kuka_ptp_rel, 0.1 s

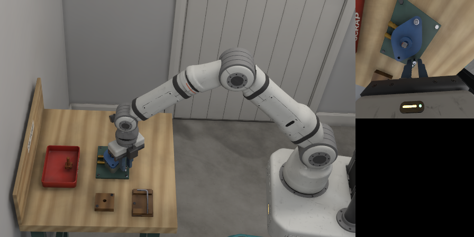R joints -3 42 90 0 48 -130, 652 33 37, -1 0 -100, -73 -68 1, 15. Torso joints 495. Camera 493 1197 1427, 1 -71 -70, -99 -10 9

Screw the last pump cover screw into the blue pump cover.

PTP_REL {A1 0.03, A2 -0.28, A3 0.42, A4 0.07, A5 -0.62, A6 -0.09}
GRIP(0.3)
